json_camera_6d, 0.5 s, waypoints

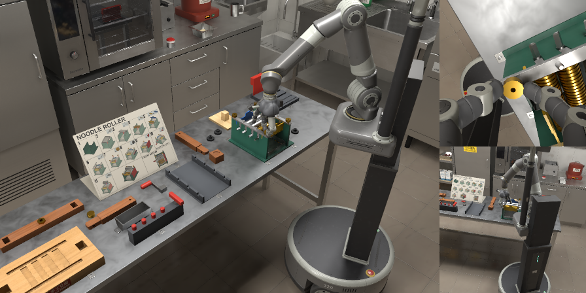R 219 -75 1954, -1 81 59, -26 -57 78, 23, tips 0 -24 176, 30 98 175, 0 22 178, -30 96 176. Base. Camera 2115, 1 -81 -59
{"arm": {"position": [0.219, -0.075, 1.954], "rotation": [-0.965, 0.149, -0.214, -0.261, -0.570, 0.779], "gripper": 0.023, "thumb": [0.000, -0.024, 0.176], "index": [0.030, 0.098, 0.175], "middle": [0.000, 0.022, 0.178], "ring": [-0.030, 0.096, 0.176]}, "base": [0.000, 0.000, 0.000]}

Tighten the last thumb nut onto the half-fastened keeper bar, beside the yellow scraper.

{"arm": {"position": [0.219, -0.075, 1.953], "rotation": [-0.577, 0.481, -0.660, -0.817, -0.345, 0.463], "gripper": 0.028, "thumb": [0.000, -0.027, 0.176], "index": [0.030, 0.101, 0.174], "middle": [0.000, 0.024, 0.178], "ring": [-0.030, 0.099, 0.175]}, "base": [0.000, 0.000, 0.000]}
